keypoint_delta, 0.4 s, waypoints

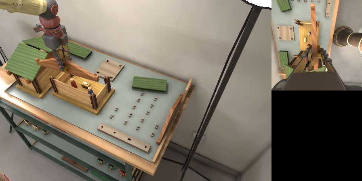R -318 731 754, 0 100 0, -35 -1 -94, 28. Base. Camera 1025, 0 77 63, 100 0 0

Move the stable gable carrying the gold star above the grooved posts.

R510496521483499472520499521 B500500500
